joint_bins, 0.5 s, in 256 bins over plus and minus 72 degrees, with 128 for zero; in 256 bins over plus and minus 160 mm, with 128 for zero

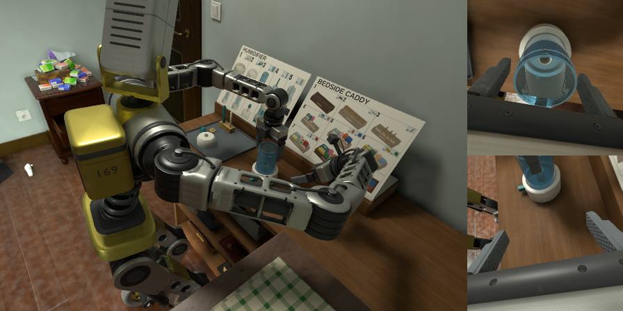R joints 85 46 -95 73 -44 71 95, 507 -165 147, -12 72 -69, 99 16 0, 110. L joints 87 12 -91 79 88 -88 75, 477 10 128, 0 0 -100, 15 -99 0, 92. Torso joints 386. Base. Camera -99 -660 759, 43 67 -60, 87 -50 6

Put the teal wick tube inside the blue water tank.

128 128 128 128 128 128 128 254 133 130 132 130 132 122 128 214 128 128 128 128
